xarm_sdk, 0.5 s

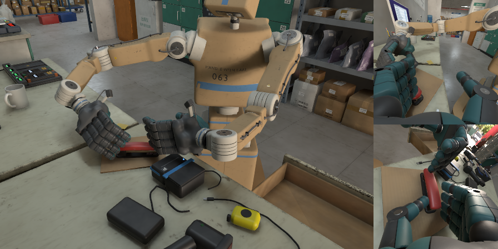R 546 -398 180, 39 76 -52, 87 -11 49, 30, tips 0 -31 180, 43 25 183, 14 25 183, -14 25 183, -43 25 183. L 499 -241 235, -68 -71 -19, -73 68 7, 107, tips 0 69 180, 43 -64 183, 14 -64 183, -14 -64 183, -43 -64 183. Camera 1321 -104 723, -86 -7 -51, -8 100 0
right.set_servo_cartesian([546.1, -398.2, 179.7, 136.6, -44.8, 116.2])
right.set_gripper_position(161)
right.move_thumb(0.0, -30.8, 180.0)
right.move_index(42.7, 24.6, 183.4)
right.move_middle(14.2, 24.5, 183.4)
right.move_ring(-14.2, 24.6, 183.4)
right.move_little(-42.7, 24.5, 183.4)
left.set_servo_cartesian([498.7, -241.4, 234.8, 158.1, -78.4, -111.3])
left.set_gripper_position(580)
left.move_thumb(0.0, 68.9, 180.4)
left.move_index(42.7, -63.6, 183.4)
left.move_middle(14.2, -63.6, 183.4)
left.move_ring(-14.2, -63.6, 183.4)
left.move_little(-42.7, -63.6, 183.4)

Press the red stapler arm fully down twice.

right.set_servo_cartesian([546.1, -398.8, 180.0, 137.0, -45.4, 115.7])
right.set_gripper_position(79)
right.move_thumb(0.0, -21.5, 177.5)
right.move_index(42.7, 19.8, 182.1)
right.move_middle(14.2, 19.8, 182.1)
right.move_ring(-14.2, 19.9, 182.1)
right.move_little(-42.7, 19.8, 182.1)
left.set_servo_cartesian([497.3, -243.5, 222.5, 148.9, -76.9, -102.3])
left.set_gripper_position(602)
left.move_thumb(0.0, 69.7, 180.3)
left.move_index(42.7, -65.9, 183.2)
left.move_middle(14.2, -65.9, 183.2)
left.move_ring(-14.2, -65.9, 183.2)
left.move_little(-42.7, -71.3, 183.5)
